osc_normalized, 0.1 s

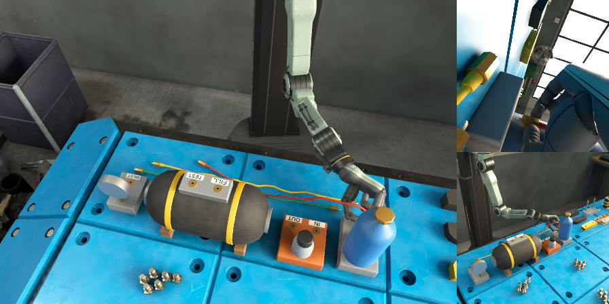R 777 118 873, 92 -21 -32, 26 96 12, 3, tips 23 41 129, 24 71 131, 8 54 75, -14 52 67. Base. Camera 1201 -238 1790, -60 -1 -80, 2 100 -3

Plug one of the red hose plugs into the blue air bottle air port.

[0.006, 0.000, -0.006, 0.013, -0.014, 0.000, 1.00, 0.000, 0.000, 0.000, 0.000, 0.000, 0.000, 0.000, 0.000, 0.000, 0.000, 0.000, 0.000, 0.000, 0.000, 0.000]
